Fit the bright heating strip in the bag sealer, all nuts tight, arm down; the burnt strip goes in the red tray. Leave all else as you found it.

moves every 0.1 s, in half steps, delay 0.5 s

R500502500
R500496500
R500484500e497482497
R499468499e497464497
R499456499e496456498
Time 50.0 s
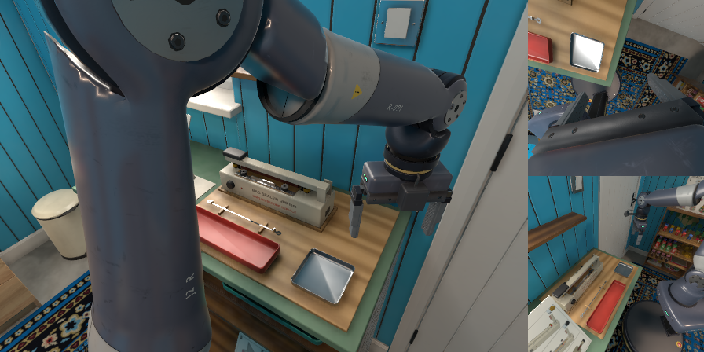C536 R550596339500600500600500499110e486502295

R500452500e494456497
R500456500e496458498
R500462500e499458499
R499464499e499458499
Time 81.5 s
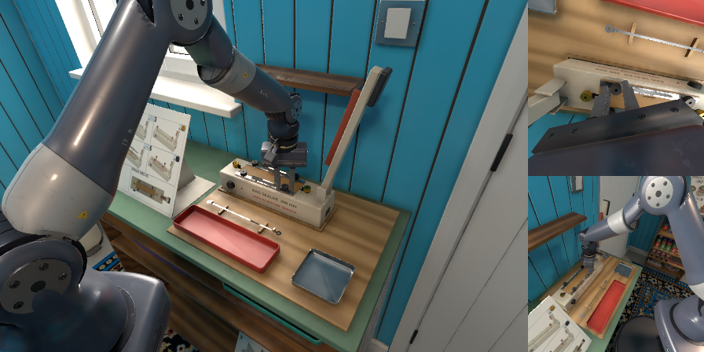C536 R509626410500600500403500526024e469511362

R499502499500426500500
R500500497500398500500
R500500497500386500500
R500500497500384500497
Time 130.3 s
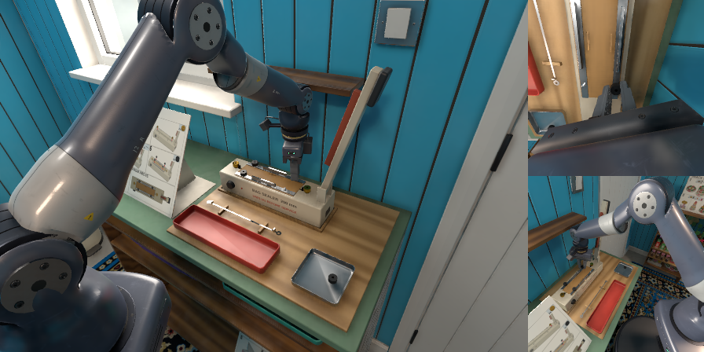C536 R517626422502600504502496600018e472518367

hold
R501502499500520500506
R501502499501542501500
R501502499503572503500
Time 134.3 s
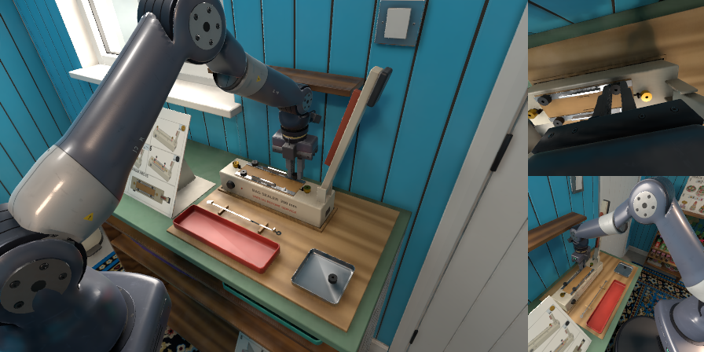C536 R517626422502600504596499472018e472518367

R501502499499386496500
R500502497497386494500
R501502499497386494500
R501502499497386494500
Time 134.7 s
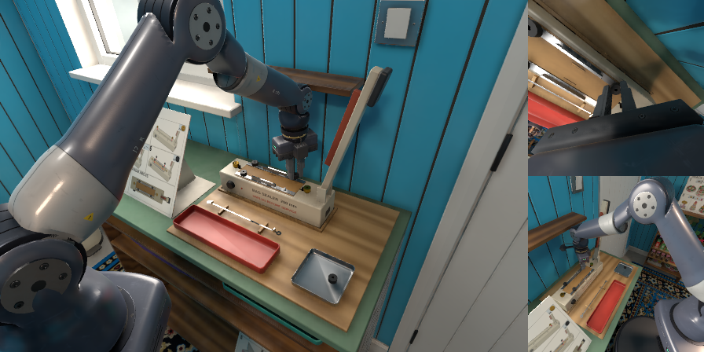C536 R517626422502600503583496556018e472518367

R501498499497386494500
R501496499497392494500
R501496499497436497500
R501498499499478499500
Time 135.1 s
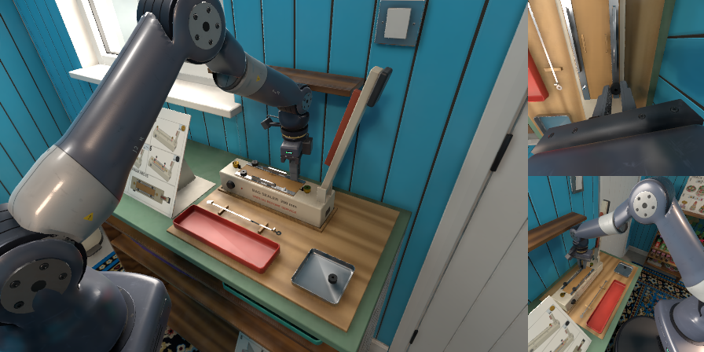C536 R517626422502600504510496599018e472518367

hold
hold
R500490500
R499480499501504499500
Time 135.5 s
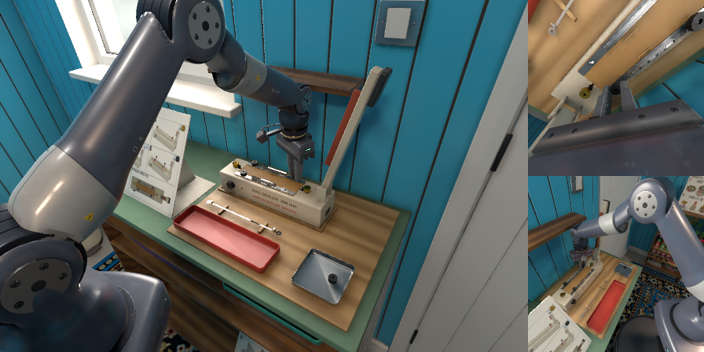C536 R517625422502600503443499582018e472518367

R493472487500516500500
R483472473497532503500
R468484454497554506500
R456500435497572506500
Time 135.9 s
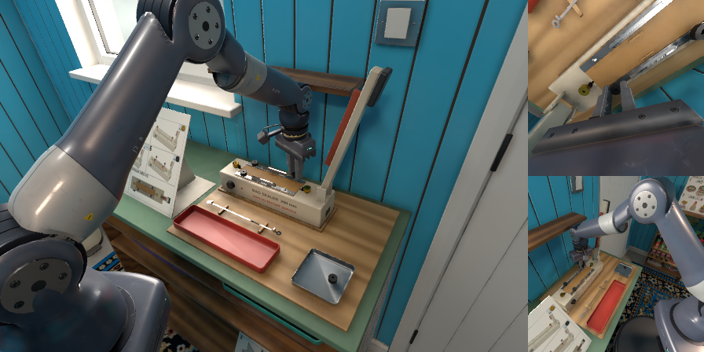C536 R517625422502600503441499581018e472517367

R453514423497584503500
R456522421499592501500
R467524421499594501500
R480526423500594500500
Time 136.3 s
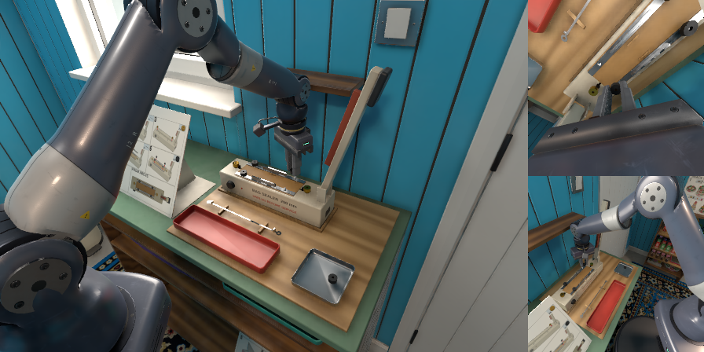C536 R514619416501600502463499593018e469511363

R496526422500596500500
R510528420499600501500
R524528420499602501500
R535528421500602500500
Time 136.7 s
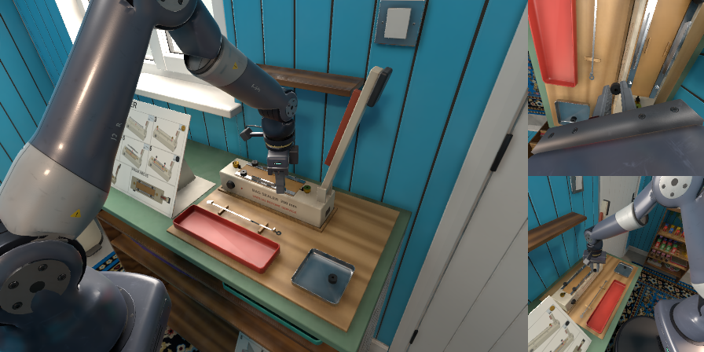C536 R505623399500600500530500596018e466504356

R545528419500606500500
R551528420500604500500
R552532424499594499500
R548532431499580499500
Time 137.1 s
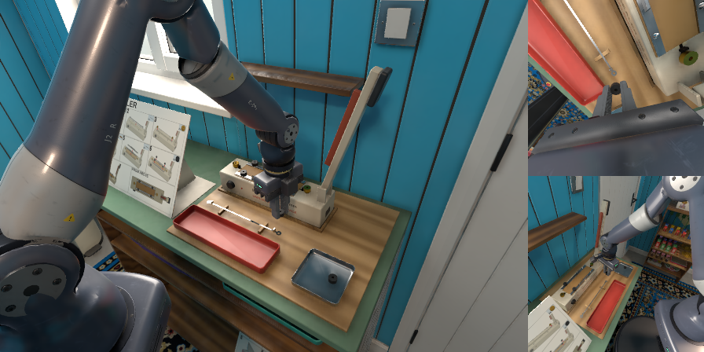C536 R506629382500600500587500549018e470502350

R534530449500560500500
R522526465500540500500
R512518483499518499500
R503506494499504499500
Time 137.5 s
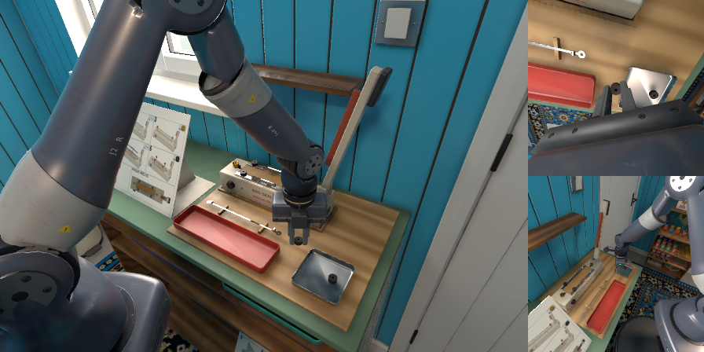C536 R517635364500600500597500474018e479505342

R497502500500500500500
hold
hold
R499512501
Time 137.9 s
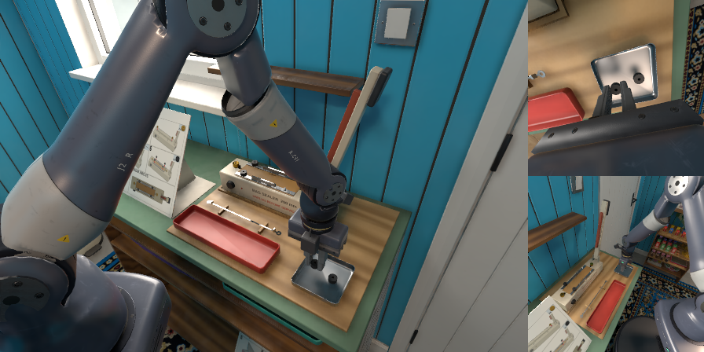C536 R523641356500600500583500444018e485509338

R499522501
R499524501
R500520500
hold
R500504500
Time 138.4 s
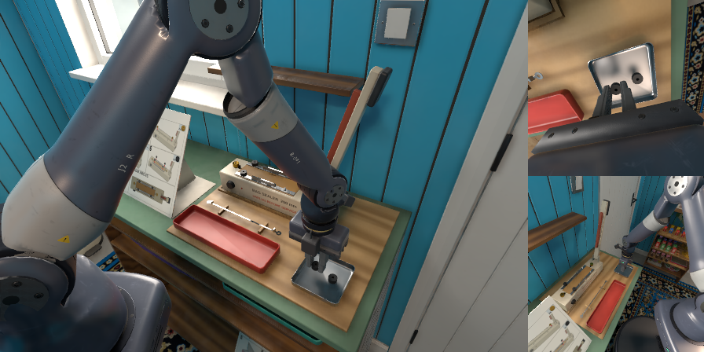C536 R523641356500600500583500444018e486510339

hold
hold
R500502500
hold
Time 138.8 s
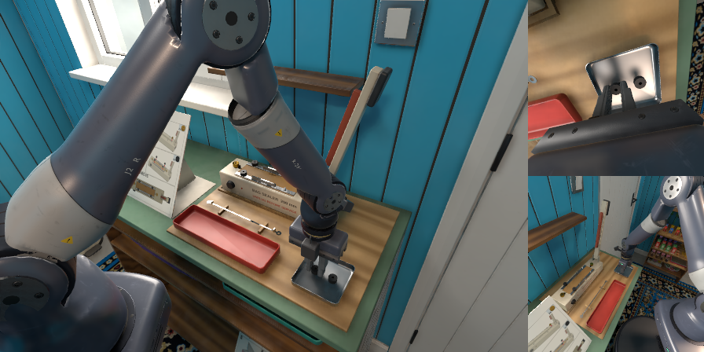C536 R523645356500600500583500444018e488512340

hold
hold
R499502499500500500510
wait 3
R499496501
R499484501
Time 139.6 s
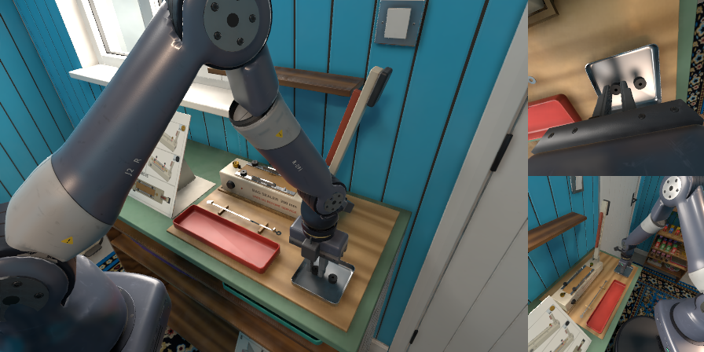C536 R523645356500600500583500444024e488512340

R494474505500506500500
R485470519500518500500
R476470539500534500500
R464470561500554500500
R455472578500572500500
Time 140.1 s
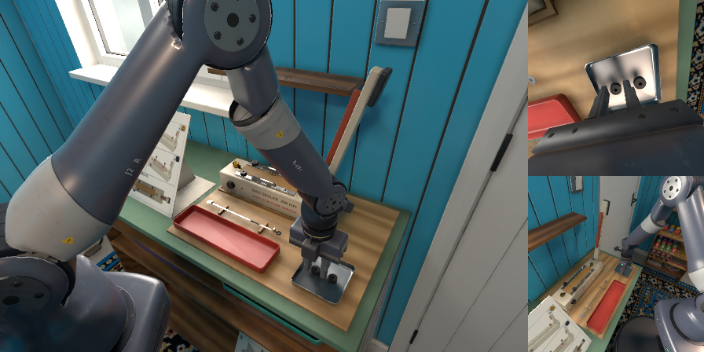C536 R523644357500600500583500444028e487511339

R446472586500586500500
R446472589500594500500
R447474587501598501500
R449474589503602500500
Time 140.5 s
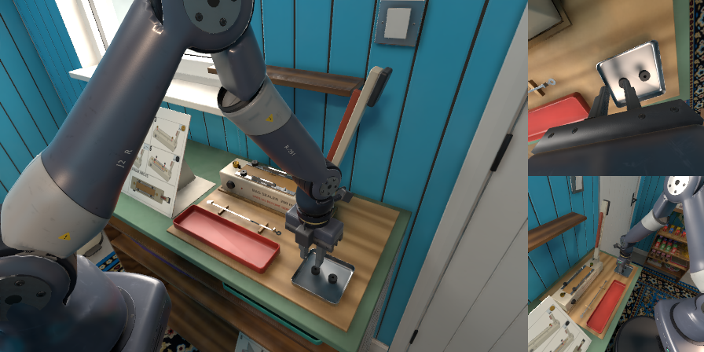C536 R519637363500600500571500429028e480506343

R449476586503602500500
R449476583501600501500
R448476585501600501500
R447476587501598501500
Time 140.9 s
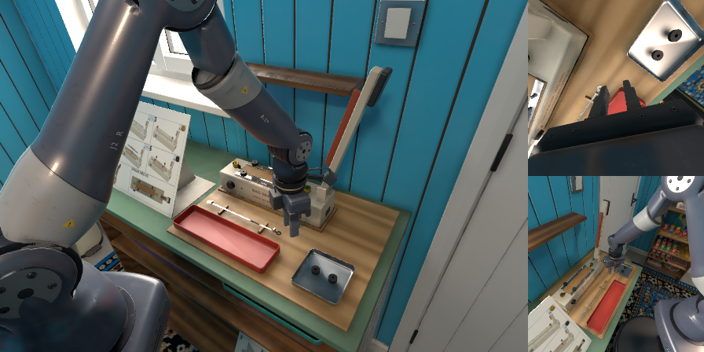C536 R508631382500600499512499401028e470503351

R447478587500594500500
R450482585500586500500
R455490575501572501500
R462502562501556501500
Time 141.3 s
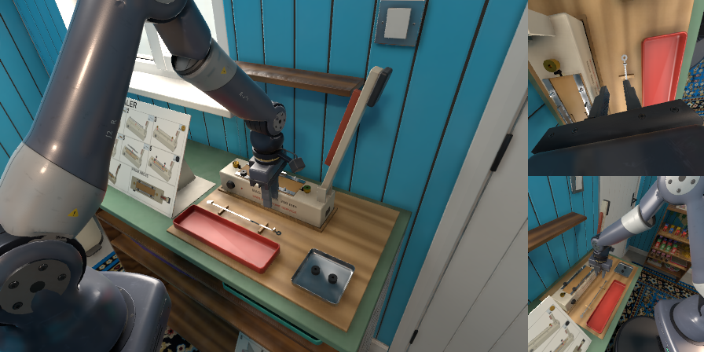C536 R497625402500600500439500420028e461503359

R474518543501540499500
R484530523501526499500
R494532508501512501500
R499528501
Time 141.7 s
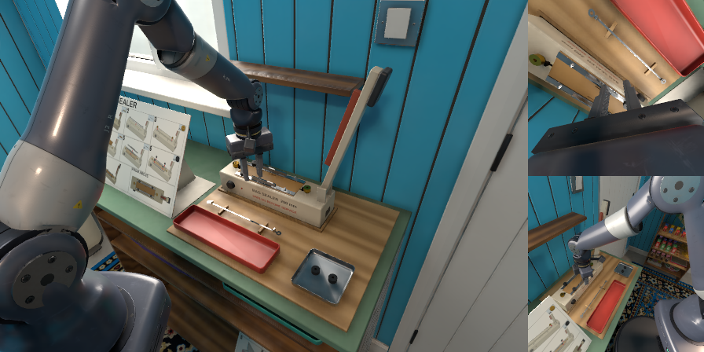C536 R485620421500600500403500476028e454506367

hold
R500504497
hold
hold
